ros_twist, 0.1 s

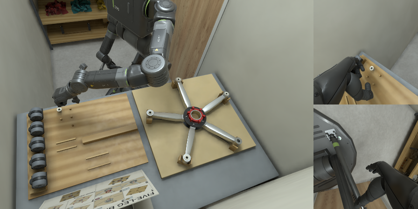R -42 -211 488, -65 53 -54, 3 -69 -72, 96, tips 15 -12 123, 21 106 124, 4 106 125, -12 107 122, -28 104 102. L 531 116 936, 0 0 -100, -66 75 0, 23, tips 17 -20 106, 17 -74 108, 7 -43 74, -10 -40 66, -22 -39 59. Base. Camera 687 720 1776, -46 -30 -84, -68 73 11

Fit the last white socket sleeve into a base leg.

right_twist: {linear: {x: 0.000, y: 0.000, z: 0.000}, angular: {x: 0.00, y: 0.00, z: 0.00}}
right_gripper: {position: 0.096}
right_thumb: {thumb_x: 0.000, thumb_y: 0.000, thumb_z: 0.000}
right_index: {index_x: 0.000, index_y: 0.000, index_z: 0.000}
right_middle: {middle_x: 0.000, middle_y: 0.000, middle_z: 0.000}
right_ring: {ring_x: 0.000, ring_y: 0.000, ring_z: 0.000}
right_little: {little_x: 0.000, little_y: 0.000, little_z: 0.000}
left_twist: {linear: {x: 0.119, y: -0.140, z: -0.070}, angular: {x: 0.01, y: 0.03, z: 0.03}}
left_gripper: {position: 0.023}
left_thumb: {thumb_x: 0.000, thumb_y: 0.000, thumb_z: 0.000}
left_index: {index_x: 0.000, index_y: 0.000, index_z: 0.000}
left_middle: {middle_x: 0.000, middle_y: 0.000, middle_z: 0.000}
left_ring: {ring_x: 0.000, ring_y: 0.000, ring_z: 0.000}
left_little: {little_x: 0.000, little_y: 0.000, little_z: 0.000}
cmd_vel: {linear: {x: 0.000, y: 0.000}, angular: {z: 0.00}}
